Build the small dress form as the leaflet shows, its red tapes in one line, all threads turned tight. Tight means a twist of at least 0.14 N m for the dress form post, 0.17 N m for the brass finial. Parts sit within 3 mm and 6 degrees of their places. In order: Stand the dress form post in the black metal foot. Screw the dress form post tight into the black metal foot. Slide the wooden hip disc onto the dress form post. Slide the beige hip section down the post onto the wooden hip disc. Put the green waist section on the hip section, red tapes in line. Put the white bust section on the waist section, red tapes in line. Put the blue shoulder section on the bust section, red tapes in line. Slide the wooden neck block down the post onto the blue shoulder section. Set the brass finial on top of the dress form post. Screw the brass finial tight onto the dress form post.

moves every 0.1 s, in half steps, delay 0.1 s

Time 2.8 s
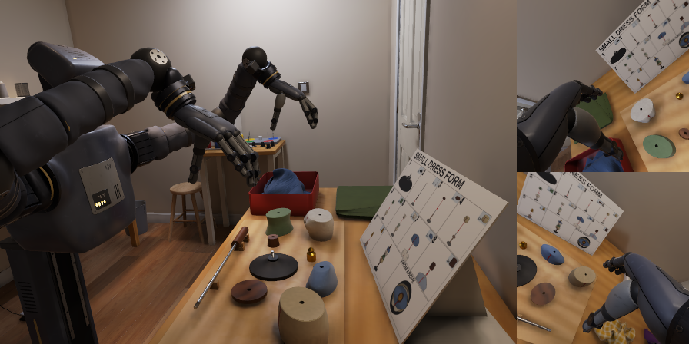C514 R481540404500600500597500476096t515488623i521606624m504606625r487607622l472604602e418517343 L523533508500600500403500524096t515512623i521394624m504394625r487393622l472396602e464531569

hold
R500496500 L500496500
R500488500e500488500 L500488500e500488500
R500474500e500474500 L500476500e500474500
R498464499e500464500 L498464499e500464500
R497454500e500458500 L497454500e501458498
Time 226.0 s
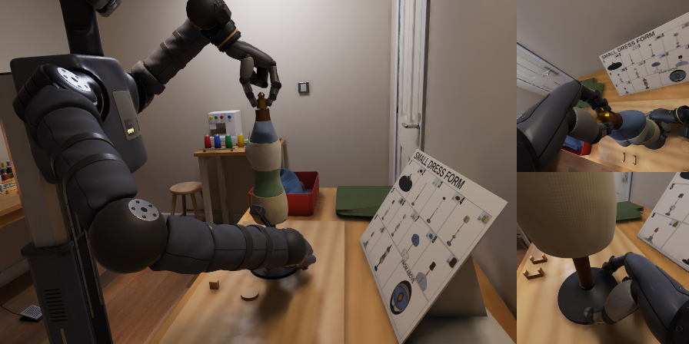C514 R506608447461576552572491568070t520504624i524588626m508590624r490541565l479540558e456544355 L501510453500600500400500491016t515469624i524439626m506437625r491459558l479460553e472455531

L503502502502604501500r499499499l500499499
L503502502502604501500
L503502502499602502500
L503502502499598502500r500499499l500499499
L503502502500594503500e515564526
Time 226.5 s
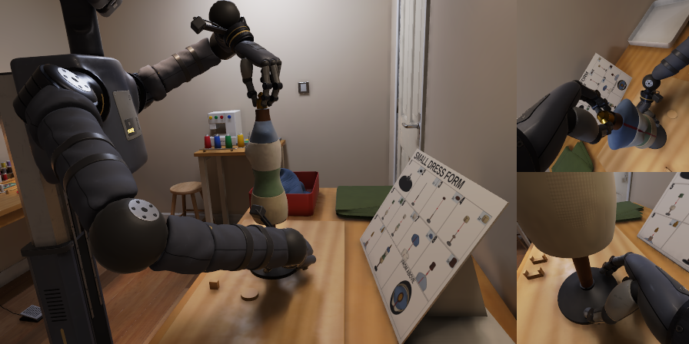C514 R506608447461576552572491568070t520504624i524588626m508590624r490541565l479540558e456544355 L501510453501600500437501578016t515469624i524438626m506437625r490458557l478459552e476473551

L503502502500592503500e515552506
L504502501500594503500
L506502502500598503500
L506502502500602503500
L504502501500606500500e529528422
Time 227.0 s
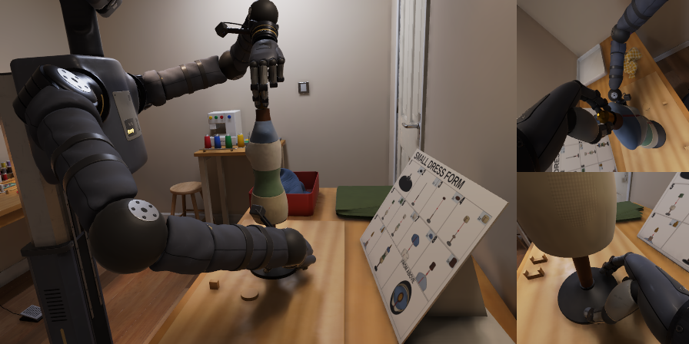C514 R506608447461576552572491568070t520504624i524588626m508590624r490541565l479540558e456544355 L502510453500600500524500597016t515469624i525438626m506437625r490458556l478458551e483488545

L504502501500608500500
L504502501502606501500
L506502499502606501500e504472398
L504502498503602500500e491438401
L503502500501570498500e488450436
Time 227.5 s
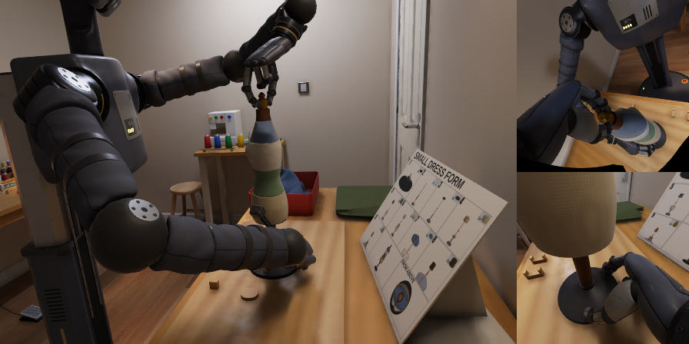C514 R506609447461576552572491568070t521504624i524588626m508590624r490541565l479540558e456544355 L502510453500600500591500541016t515469624i525438626m506437625r490458556l478458551e486488524

L504500501500530500500
hold
hold
L504502501500502500500t499491497m500504498r500499500
L504502501500506500500t500496499i499503499m500502499e496488495
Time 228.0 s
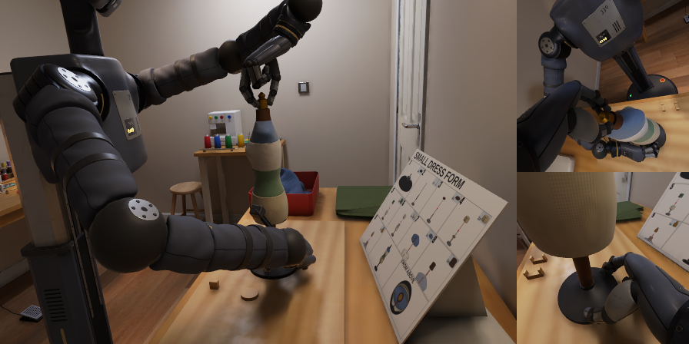C514 R506609447461576552573491568070t521504624i524588626m508590624r490541565l479540558e456544355 L502510453500600500598500519016t516469624i525438626m506437625r490458556l478458551e484481515

L504502501500508500500t500501500i500499500m500499500r500501500
L504502501501506498500t501502500i500498500m500498500r500501500
L504502501500506500500t500503500i500497500m500497500
L504502501500506500500t500504500i500496500m500496500e498490493
L503502500500496500500t500505500i500493499m500495500r500501502l500501501
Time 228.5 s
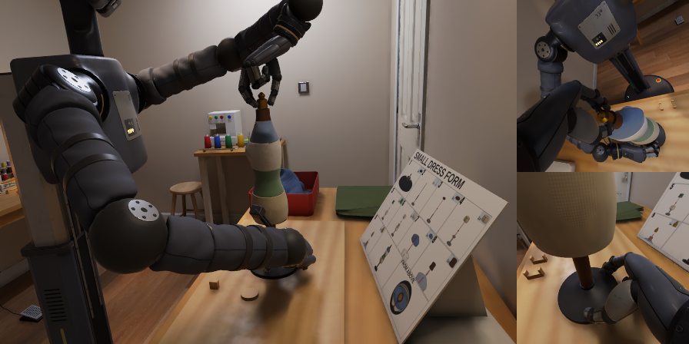C514 R506609447461576552573491568070t521504624i524588626m508590624r490541565l479540558e456544355 L502510453500600500599500512024t516472624i525434626m507433625r490458556l478458551e484479513

L503500500500478500500i499495499r500501506l501502505
L503500502500442500500t500502500r500501505l500501504
L502500504500410500500l500501502e497490598
L501500506499396502500i500501500r500500502l501502503
L501500506497392500500m500501500r500500502e476476612
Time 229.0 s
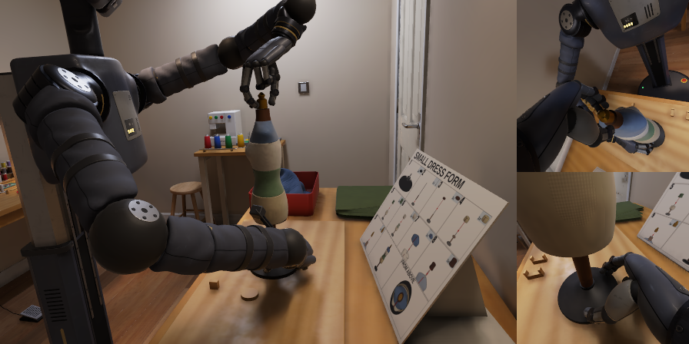C514 R506609447461576552572491568070t521504624i524588626m508590624r490541565l479540558e456544355 L502510453500600501574499567031t516476624i524430625m507430625r490460562l478461556e483477531

L502502501498392499500r500500502
L500500500498392499500r500500502l500500502e455446584
L500500500497394500500r500500502
L500500500497398500500r500500502e436408535
L500500500497402500500l500499501
